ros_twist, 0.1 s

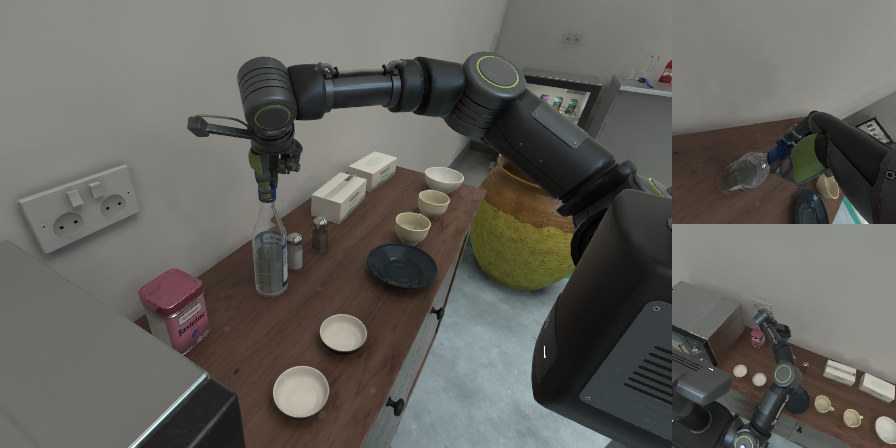R 582 -65 237, 2 1 -100, 56 -83 1, 23, tips 15 30 113, 26 69 114, 6 69 114, -12 47 56, -25 44 51. Camera 211 369 527, 39 -75 -54, -86 -50 6

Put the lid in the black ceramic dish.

twist: {linear: {x: 0.000, y: 0.001, z: -0.003}, angular: {x: -0.03, y: 0.02, z: 0.73}}
gripper: {position: 0.008}
thumb: {thumb_x: 0.000, thumb_y: 0.000, thumb_z: 0.000}
index: {index_x: 0.000, index_y: 0.000, index_z: 0.000}
middle: {middle_x: 0.001, middle_y: 0.013, middle_z: 0.005}
ring: {ring_x: 0.000, ring_y: 0.000, ring_z: 0.000}
little: {little_x: -0.002, little_y: 0.010, little_z: -0.001}
